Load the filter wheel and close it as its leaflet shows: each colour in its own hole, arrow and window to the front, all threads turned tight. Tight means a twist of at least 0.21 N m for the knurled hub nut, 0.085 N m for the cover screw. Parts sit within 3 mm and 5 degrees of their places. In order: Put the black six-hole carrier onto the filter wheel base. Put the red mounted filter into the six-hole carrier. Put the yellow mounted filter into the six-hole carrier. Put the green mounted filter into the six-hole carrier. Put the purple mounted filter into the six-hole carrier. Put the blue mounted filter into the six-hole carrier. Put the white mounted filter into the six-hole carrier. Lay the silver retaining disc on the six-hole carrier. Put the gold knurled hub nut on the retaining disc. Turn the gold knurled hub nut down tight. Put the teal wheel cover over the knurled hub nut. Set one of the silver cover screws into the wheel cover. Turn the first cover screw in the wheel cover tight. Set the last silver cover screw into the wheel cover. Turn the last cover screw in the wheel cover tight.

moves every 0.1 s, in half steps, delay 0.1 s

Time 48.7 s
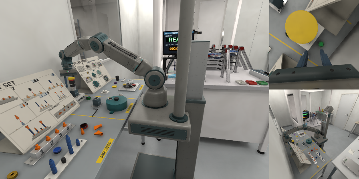C521 R377581487503598481412493453037e453504458

R467536479
R487556492498500502500
R498564500498500502500
R500554502
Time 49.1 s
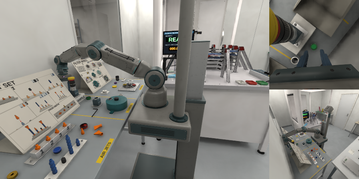C521 R371590483503598479412493453037e447514459

R500536500
hold
hold
hold
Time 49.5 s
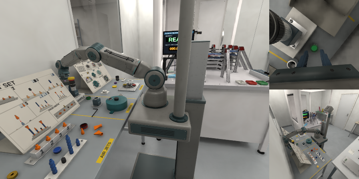C521 R370597483503598479412492453037e446517459

hold
R501514492
R502528484
R502532486
R503526494
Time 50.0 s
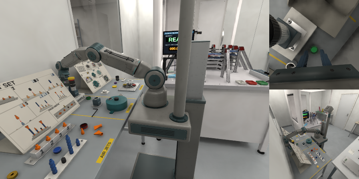C521 R371599482503598479412492453037e445517458

R502514498
hold
hold
R500500500500500500488
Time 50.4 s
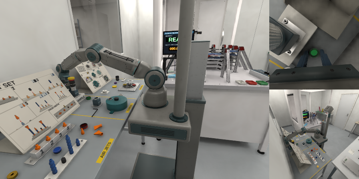C521 R371603481503598479412492453037e445518458

hold
hold
hold
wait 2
R500476500e499494494
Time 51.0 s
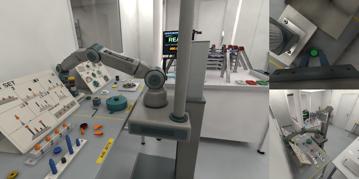C521 R371603481503598479412492453029e445518458

R500450500
R500420500
R504402503
R513394508498502500500
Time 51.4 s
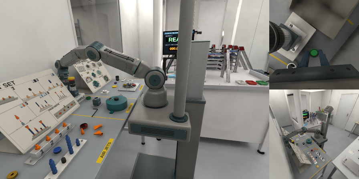C521 R371591481502598479412492453029e448512457

R526398514498506500500
R549412527500510500500
R571430538500510498500
R585450544500510498500
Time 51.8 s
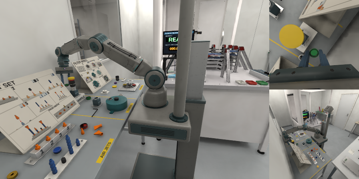C521 R377572484501598478410492457029e453502457

R592464547500510500500
R596476548500510500500
R598482548500510498500
R598490548500510498500
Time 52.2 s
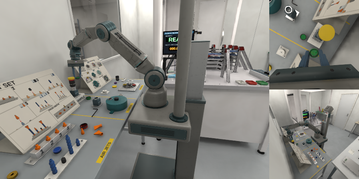C521 R396564494499598478407491464029e466487457

R601494546500510500500e550460501
R603498545500510500500
R601502544500510498500
R601504544500508498500
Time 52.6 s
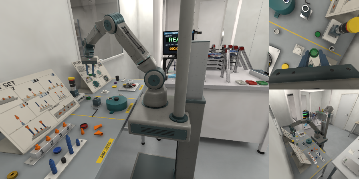C521 R420562505497598478404491472029e480476458

R601506542500510500500
R601508542500510500500
R601510542500510498500
R601514542500510498500
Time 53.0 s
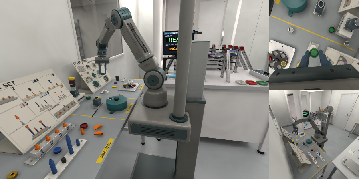C521 R442564515496598479403491479029e490471461

R601514540500510500500
R601516542500510500500
R599518542500510500500
R597522544500510498500
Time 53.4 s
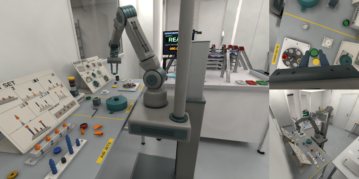C521 R461567523495598479401491486029e495470464

R597524546500510498500
R594530549500510500500
R590534553500510500500
R579542559500510500500
